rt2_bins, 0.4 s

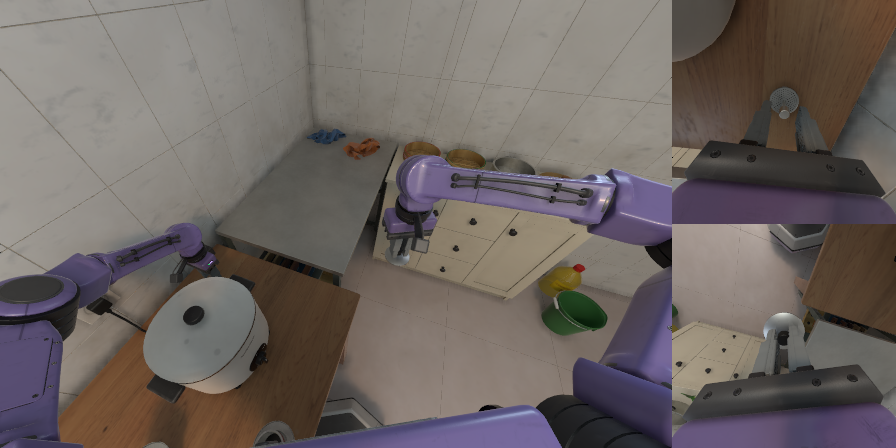R 440 -200 1063, 0 0 -100, 0 100 0, 16. L 592 365 800, 0 0 -100, 50 87 0, 36. Base. Camera 129 -10 1521, 67 -8 -74, -12 -99 0

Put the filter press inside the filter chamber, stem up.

0 128 128 128 128 128 128 230 128 128 128 128 128 128 158 128 128 128
